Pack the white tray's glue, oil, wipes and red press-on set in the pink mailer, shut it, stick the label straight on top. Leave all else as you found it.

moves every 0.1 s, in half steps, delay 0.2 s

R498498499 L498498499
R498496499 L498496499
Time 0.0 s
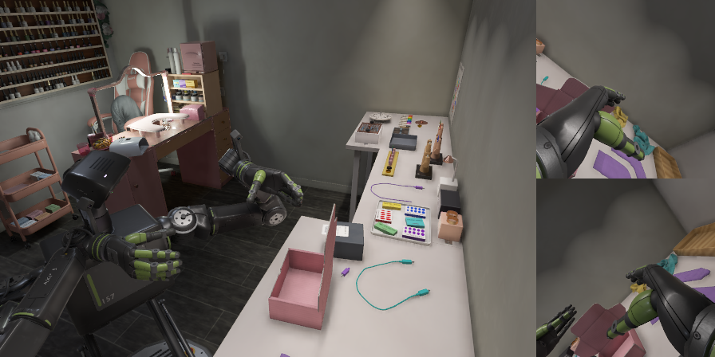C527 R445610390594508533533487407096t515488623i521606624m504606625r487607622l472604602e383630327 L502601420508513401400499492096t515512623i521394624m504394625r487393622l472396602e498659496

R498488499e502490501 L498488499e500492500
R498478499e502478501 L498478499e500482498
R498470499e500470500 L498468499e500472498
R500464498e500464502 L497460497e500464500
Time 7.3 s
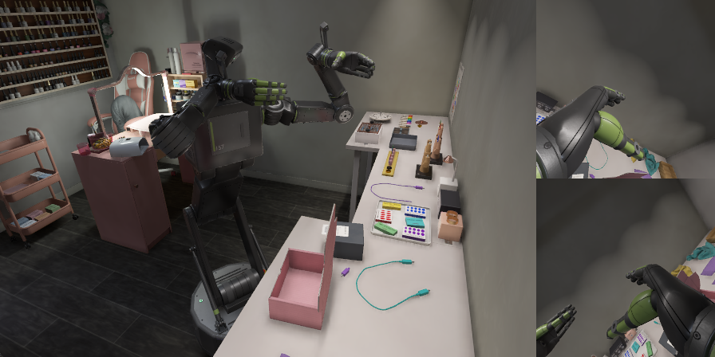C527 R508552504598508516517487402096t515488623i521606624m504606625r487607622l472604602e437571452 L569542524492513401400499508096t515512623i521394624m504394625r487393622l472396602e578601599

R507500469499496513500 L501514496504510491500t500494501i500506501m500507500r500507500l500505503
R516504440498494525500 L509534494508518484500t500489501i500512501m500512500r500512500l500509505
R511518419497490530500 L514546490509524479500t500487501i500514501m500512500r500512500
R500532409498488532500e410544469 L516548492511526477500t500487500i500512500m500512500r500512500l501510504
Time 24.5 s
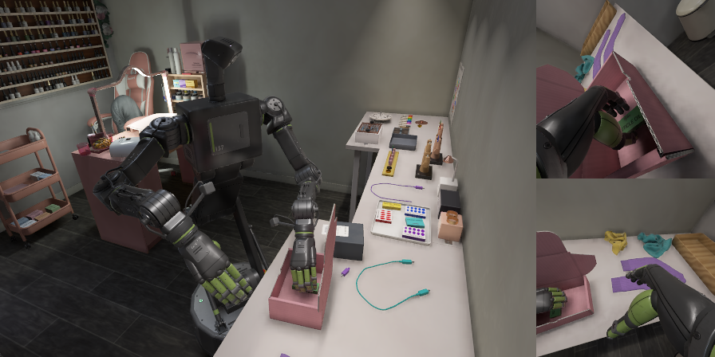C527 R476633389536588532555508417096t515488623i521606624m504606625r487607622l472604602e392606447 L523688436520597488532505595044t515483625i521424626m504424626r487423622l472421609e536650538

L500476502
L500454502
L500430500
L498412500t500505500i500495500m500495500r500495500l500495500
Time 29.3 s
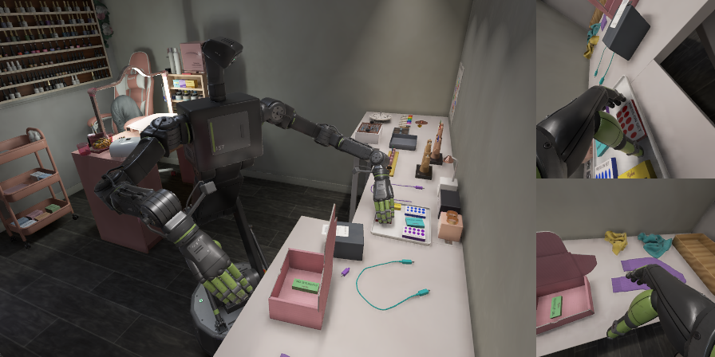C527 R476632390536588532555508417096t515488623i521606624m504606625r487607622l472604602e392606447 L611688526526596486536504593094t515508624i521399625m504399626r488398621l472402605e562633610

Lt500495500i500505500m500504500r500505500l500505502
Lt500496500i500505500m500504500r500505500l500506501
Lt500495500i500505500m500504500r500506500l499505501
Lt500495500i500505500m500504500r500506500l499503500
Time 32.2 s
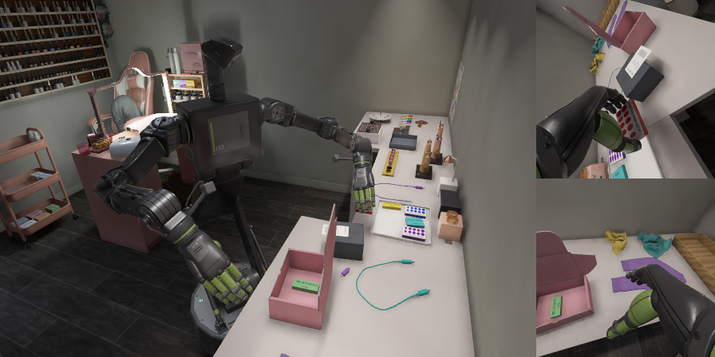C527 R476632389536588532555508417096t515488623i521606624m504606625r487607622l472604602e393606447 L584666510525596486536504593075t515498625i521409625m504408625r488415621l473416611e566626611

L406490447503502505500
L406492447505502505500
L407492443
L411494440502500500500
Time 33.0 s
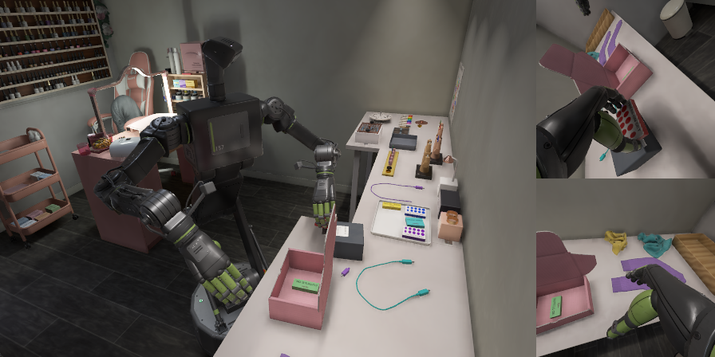C527 R476633389536588532555508417096t515488623i521606624m504606625r487607622l472604602e392606447 L543663485521597491536501593075t515498625i521409625m504408625r488415621l473416611e561644578

L460496405493496496500
L467498401
L471498400496498499500
L473502402
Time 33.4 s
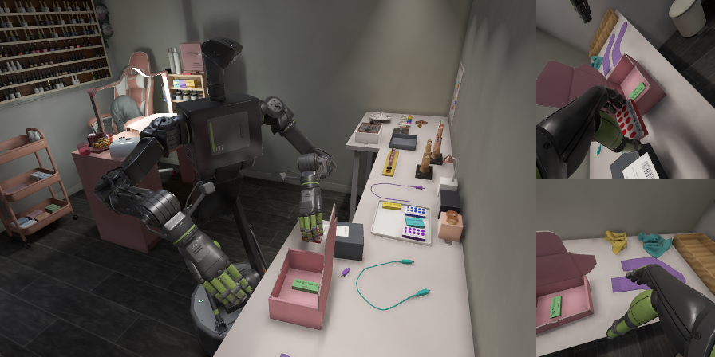C527 R476633389536588532555508417096t515488623i521606624m504606625r487607622l472604602e392606447 L531663465526596488533503594075t515498625i521409625m504408625r488415621l473415610e553648556

L476518405
L481536416498498499500
L491562449
L501580481
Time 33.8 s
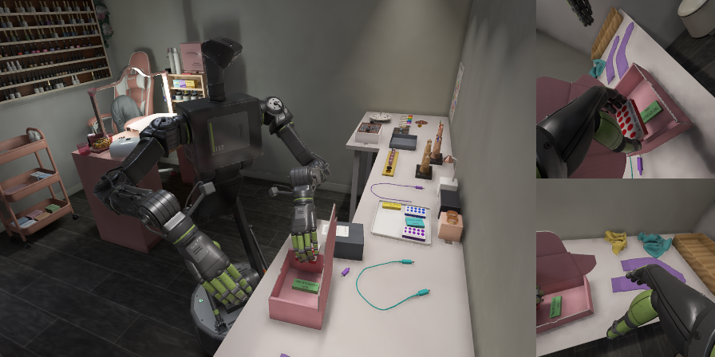C527 R476633389536588532555508417096t515488623i521606624m504606625r487607622l472604602e392606447 L524664442526596488532504595075t515498625i521409625m504408625r488415621l473415610e543645538

L506576500
L506556507t501489500
L501534506
L500518502t501492500i500506500m500503500l499496499
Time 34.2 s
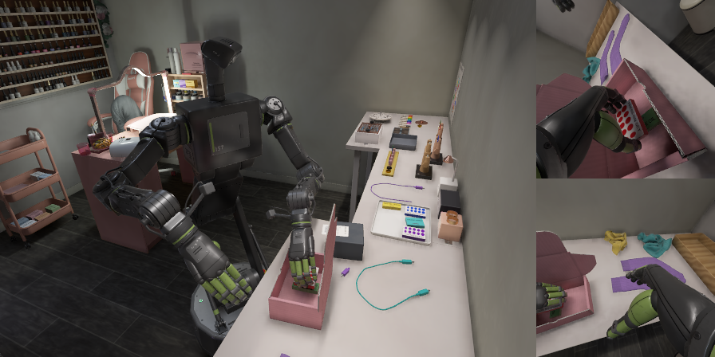C527 R476633389536588532555508417096t515488623i521606624m504606625r487607622l472604602e392606447 L523679435527595487531504595075t515498625i521409625m504408625r488415621l473415610e537647535

L500508502t500497500i500502500m500501500l500499500
Lt500501500i500499500m500499500r500499500
Lt500503500i500496500m500496500r500496500l500499500
Lt500504500i500495500m500495500r500495500l500497499
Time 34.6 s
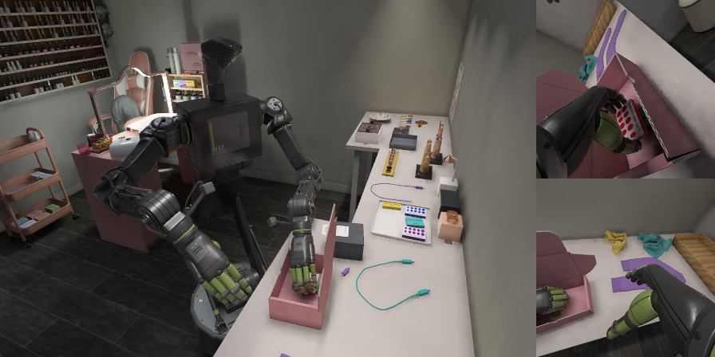C527 R476633389536588532555508417096t515488623i521606624m504606625r487607622l472604602e392606447 L523685435527595487531504595075t515499624i521409625m504409625r488415621l472413610e536649537

hold
Lt500501500i500497500r500491500l500492497
Ll500492497
Ll500492497
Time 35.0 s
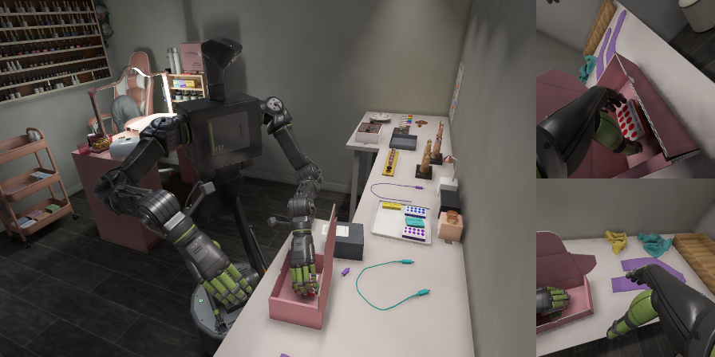C527 R476633389536588532555508417096t515488623i521606624m504606625r487607622l472604602e392606447 L523685435527595487531504595084t515503624i521404625m504404625r488410621l473412610e536649537

Lt500501500l499494498
hold
Li500501500
Ll500498499
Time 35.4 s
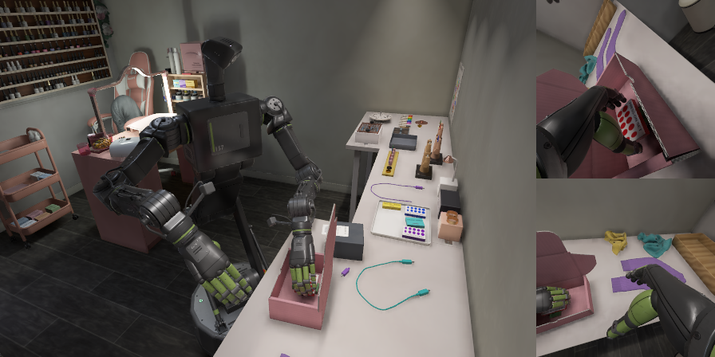C527 R476633389536588532555508417096t515488623i521606624m504606625r487607622l472604602e392606447 L523685435527595487531504595086t515504624i521402625m504403625r488403621l472404607e536649537

hold
hold
L501498504
L503496503
hold
L501498504
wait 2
L500476502
L500450502
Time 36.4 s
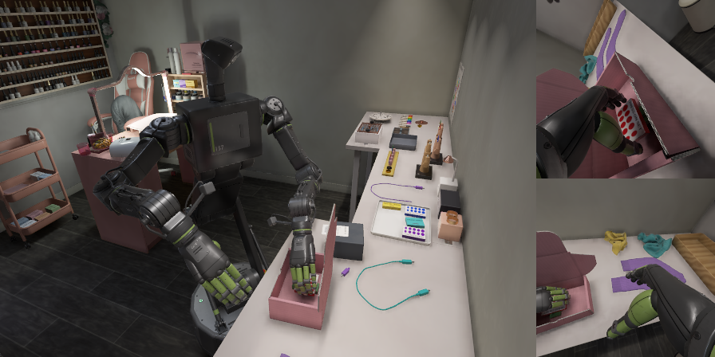C527 R476633389536588532555508417096t515488623i521606624m504606625r487607622l472604602e392606447 L524685435527595487531504595086t515504624i521403625m504403625r488403621l473404606e536649537

L497424503500494500500
L494410510500488500500t500494500i500506500m500505500r500505500l500504502
L498420542500480502500
L504442575500472502500t500494500m500505500r500505500e524506529
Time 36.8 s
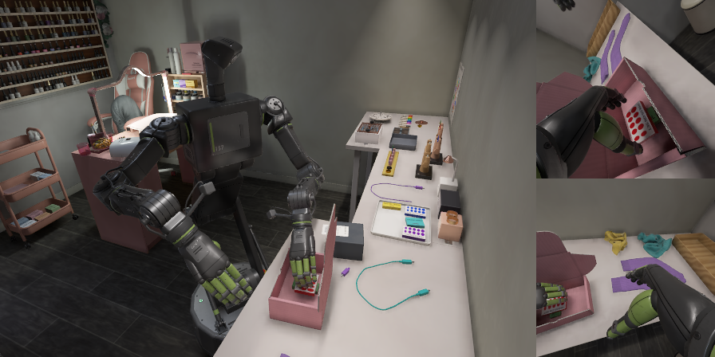C527 R476633389536588532555508417096t515488623i521606624m504606625r487607622l472604602e392606447 L523676435527595487530504595086t515504624i521403625m504403625r488403621l473404606e538647535

L512470598500468500500t500497500i500503500m500501500r500503500e534510547
L516488607502468500500t500492501i500505501m500502500e531518556
L519500609504468501500t500499500i500501500e519524559
L524504605504468501500i500499500
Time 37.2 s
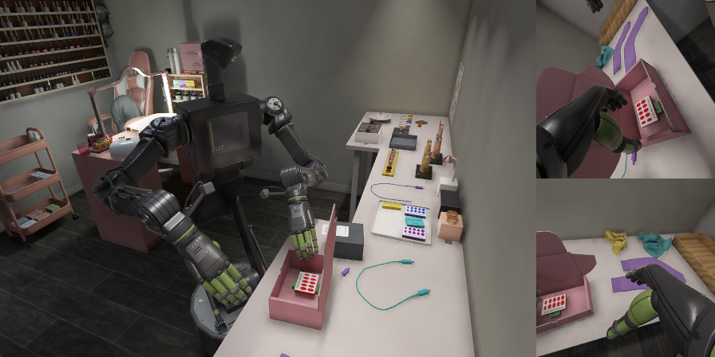C527 R476633389536588532555508417096t515488623i521606624m504606625r487607622l472604602e392606447 L524662449528596492511505599074t515498624i521409625m504408625r488408621l473409608e543647540

L535506598508466500500
L546506594511464501500
L567506578509464502500
L584508564506464500500
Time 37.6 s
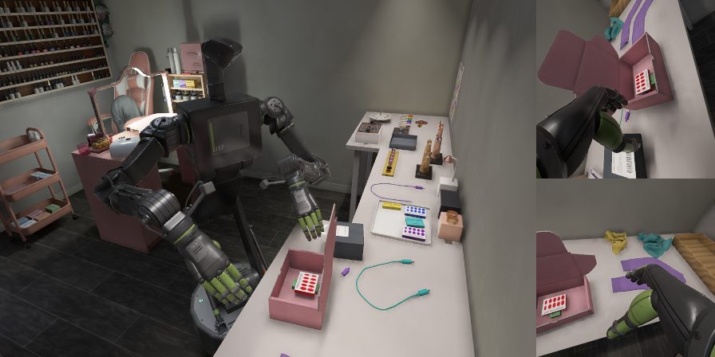C527 R476632389536588532555508417096t515488623i521606624m504606625r487607622l472604602e392606447 L530663472529596502486502599071t515496624i521410625m504410625r488409621l473409608e547652554

L596508552504466499500
L599506543500468500500
L602506536498470499500
L603506534495470497500
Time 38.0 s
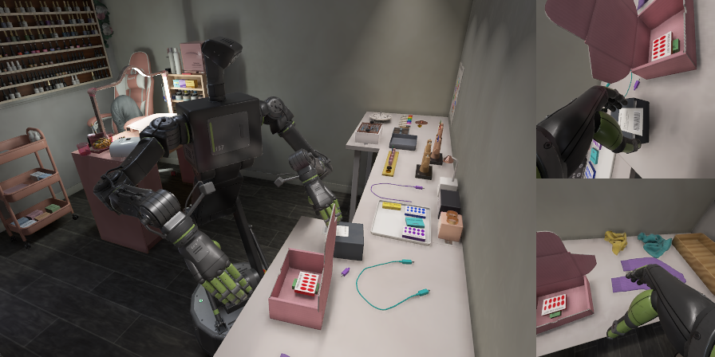C527 R476633389536588532555508417096t515488623i521606624m504606625r487607622l472604602e392606447 L547664487526596513460498592072t515497624i521410625m504410625r488409621l473409608e552652565

L603504534493470498500e523482542
L603506532495470497500e521482536
L603506532495470497500
L603506532495470497500
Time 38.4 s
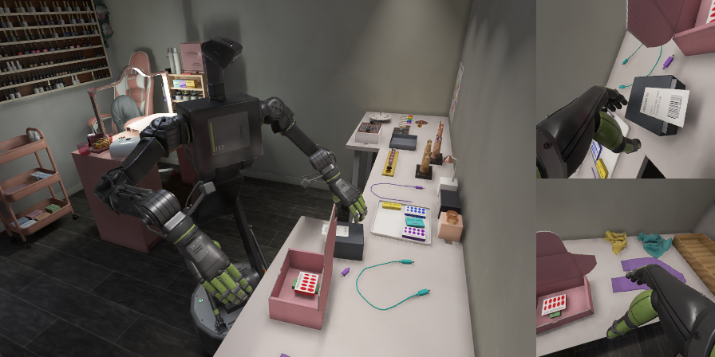C527 R476633389536588532555508417096t515488623i521606624m504606625r487607622l472604602e392606447 L570666494523596516440501580072t515497624i521410625m504410625r488409621l473409608e557649576

L602506530497470497500
L602506530500470498500e505494497
L600506531500470498500
L600506531498470499500
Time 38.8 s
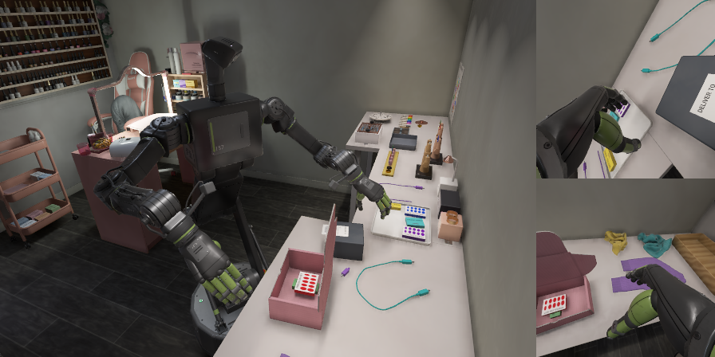C527 R476632389536588532555508417096t515488623i521606624m504606625r487607622l472604602e392606447 L593668500520596518423504564072t515497624i521410625m504410625r488409621l473409608e560646580

L602506530500470498500
L602510530500470498500
L600518529500470498500
L594524528500472498500
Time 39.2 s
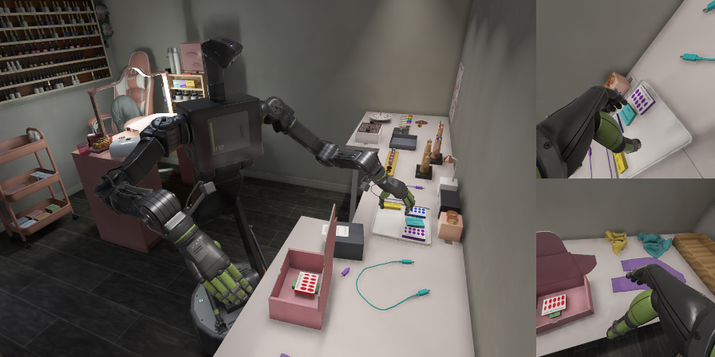C527 R476633389536588532555508417096t515488623i521606624m504606625r487607622l472604602e392606447 L616670507516596522410505544072t515497624i521410625m504410625r488409621l473409608e562643577

L567540520500480498500
L540548513500488498500
L516532506500494498500
hold
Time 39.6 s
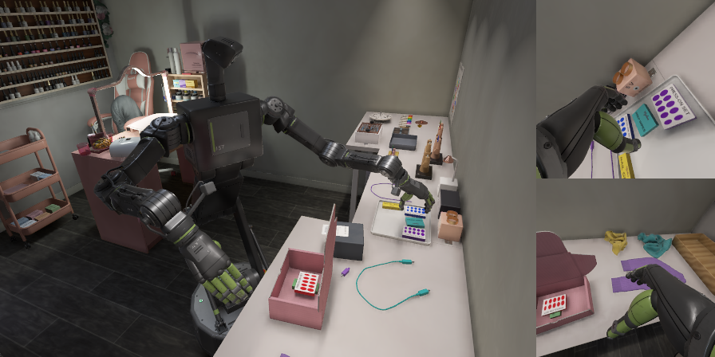C527 R476633389536588532555508417096t515488623i521606624m504606625r487607622l472604602e392606447 L636676512511596524403504525072t515497624i521410625m504410625r488409621l473409608e564640570

hold
L498498500
hold
L498500499
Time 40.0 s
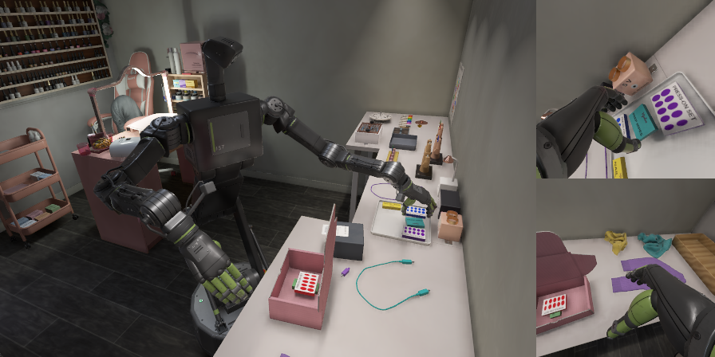C527 R476632389536588532555508417096t515488623i521606624m504606625r487607622l472604602e392606447 L638681513511596524403505522072t515497624i521410625m504410625r488409621l473409608e564640569

L497508497501498504500
L497520497501498506500
L498526499
L498526500499500502500
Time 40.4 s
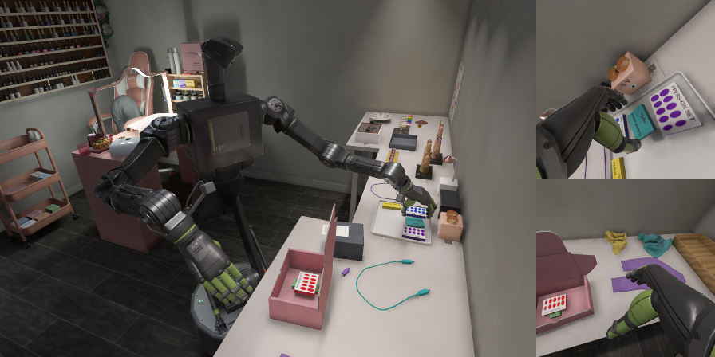C527 R476632389536588532555508417096t515488623i521606624m504606625r487607622l472604602e392606447 L638682513509596525402504522072t515497624i521410625m504410625r488409621l473409608e563640568

L498522500
L498514500
hold
hold
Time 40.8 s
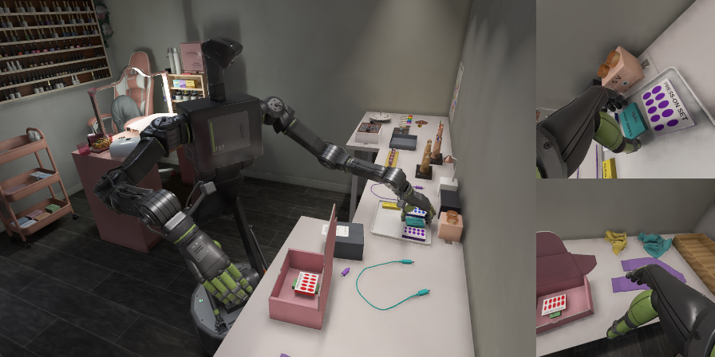C527 R476632389536588532555508417096t515488623i521606624m504606625r487607622l472604602e392606447 L638688512507597525402501522072t515497624i521410625m504410625r488409621l473409608e562641566

Lt500494500i500506500m500505500r500505500l500505501
Ll500505501
Lt500494500i500506500m500505500r500505500
L499498502t500495500i500505500m500505500r500505500
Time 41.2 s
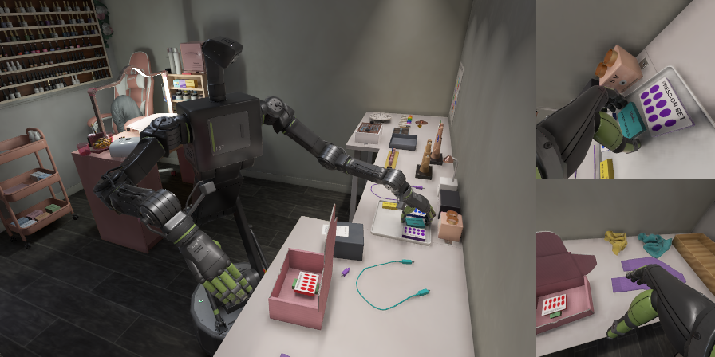C527 R476632389536588532555508417096t515488623i521606624m504606625r487607622l472604602e392606447 L638689512507597525402502522070t515496624i521411625m504411625r488410621l473410609e562641566

Lt500500501i500501500m500505500r500505500
Lm500501500r500505500
Lt500495500i500502500r500504500l499502498
Lt501488499i500505500
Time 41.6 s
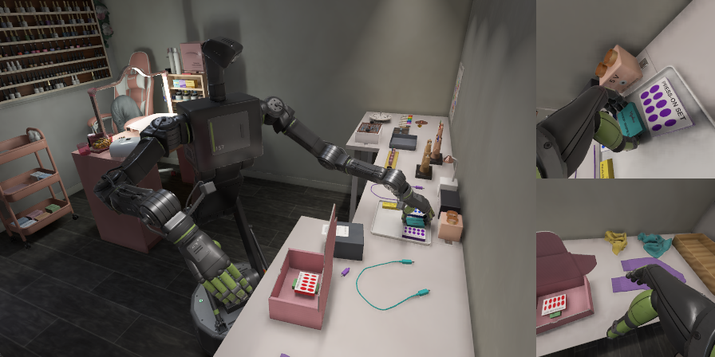C527 R476632389536588532555508417096t515488623i521606624m504606625r487607622l472604602e392606447 L638689512507597525402502522060t515492624i521416625m504416625r488417621l474417611e562641566

L499496502t501486499i500506500m500502500
L499490502i500507500m500504499
L499480502t500489499i500508500m500505499r500502500l500501500
L498460500
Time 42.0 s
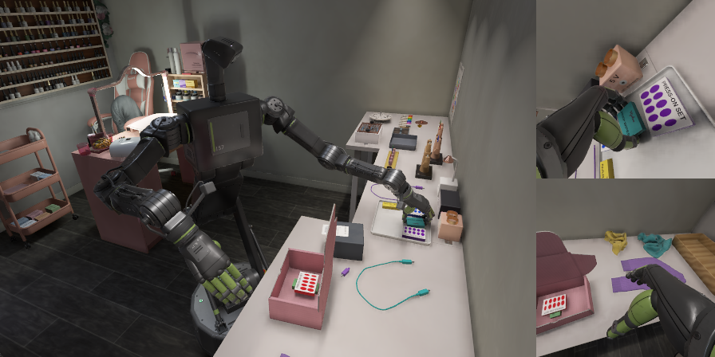C527 R476633389536588532555508417096t515488623i521606624m504606625r487607622l472604602e392606447 L638689512507597525402502522059t515489625i521416625m504415626r488421621l473420609e562641566

L498446500
L499462502
hold
hold
